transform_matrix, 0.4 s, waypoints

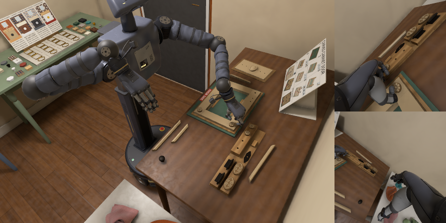R 401 -300 451, 0 0 -100, 100 0 0, 96, tips 15 -12 123, 21 106 124, 4 106 125, -13 107 122, -28 104 102. L 618 89 67, 0 1 -100, -98 21 1, 21, tips 16 -22 106, 17 -72 107, 6 -44 74, -10 -40 66, -22 -39 60. Base. Camera 919 -704 1052, -49 49 -72, 78 61 -11
right matrix: 0.000 1.000 0.000 0.401 1.000 0.000 0.000 -0.300 0.000 0.000 -1.000 0.451; gripper: 0.096; thumb: 0.015 -0.012 0.123; index: 0.021 0.106 0.124; middle: 0.004 0.106 0.125; ring: -0.013 0.107 0.122; little: -0.028 0.104 0.102
left matrix: -0.214 -0.977 -0.004 0.618 -0.977 0.214 0.009 0.089 -0.008 0.006 -1.000 0.067; gripper: 0.021; thumb: 0.016 -0.022 0.106; index: 0.017 -0.072 0.107; middle: 0.006 -0.044 0.074; ring: -0.010 -0.040 0.066; little: -0.022 -0.039 0.060
base: 0.000 0.000 0.000

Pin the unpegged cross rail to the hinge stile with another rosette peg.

right matrix: 0.000 1.000 0.000 0.401 1.000 0.000 0.001 -0.300 0.001 0.000 -1.000 0.451
left matrix: 0.002 -1.000 0.003 0.700 -1.000 -0.002 0.004 0.087 -0.004 -0.003 -1.000 0.068; gripper: 0.020; index: 0.016 -0.071 0.107; little: -0.021 -0.039 0.059
